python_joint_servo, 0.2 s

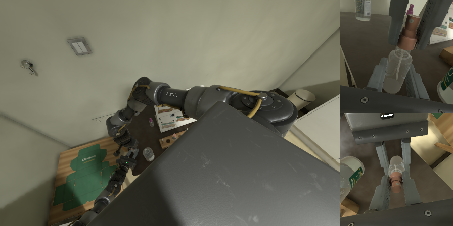R joints 71 -1 -123 73 -54 -9 -137, 463 -45 99, 0 0 -100, 83 55 0, 22. L joints 22 6 -77 41 9 33 -150, 467 -50 38, 46 -86 -22, -88 -47 -1, 31. Torso joints 929. Base. Head -44 54. Camera 103 -51 864, 42 -41 -81, -70 -72 0
right.servo_j([1.237, -0.016, -2.144, 1.268, -0.939, -0.166, -2.396])
right.gripper.move(0.022)
left.servo_j([0.386, 0.109, -1.335, 0.712, 0.152, 0.568, -2.622])
left.gripper.move(0.031)
torso.move(0.929)
base.move(0.000, 0.000, 0.000)
head.move(-0.771, 0.950)

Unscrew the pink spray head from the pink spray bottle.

right.servo_j([1.286, 0.030, -2.057, 1.378, -1.030, -0.186, -2.177])
right.gripper.move(0.013)
left.servo_j([0.386, 0.108, -1.334, 0.709, 0.151, 0.568, -2.620])
left.gripper.move(0.022)
head.move(-0.768, 0.949)
